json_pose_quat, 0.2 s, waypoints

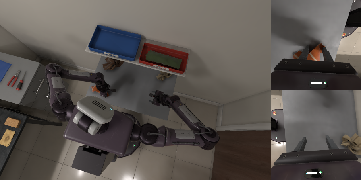R 375 -218 879, 23 42 -88, 97 -1 25, 68. L 322 174 779, 0 0 -100, -100 1 0, 46. Base. Camera 66 -163 2041, 27 8 -96, 27 -96 0
{"right": {"position": [0.375, -0.218, 0.879], "rotation": [0.062, -0.669, -0.701, -0.238], "gripper": 0.068}, "left": {"position": [0.322, 0.174, 0.779], "rotation": [0.000, 0.702, -0.712, 0.002], "gripper": 0.046}, "base": [0.000, 0.000, 0.000]}

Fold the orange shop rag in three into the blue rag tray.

{"left": {"position": [0.321, 0.173, 0.778], "rotation": [0.000, 0.702, -0.712, 0.001], "gripper": 0.039}}
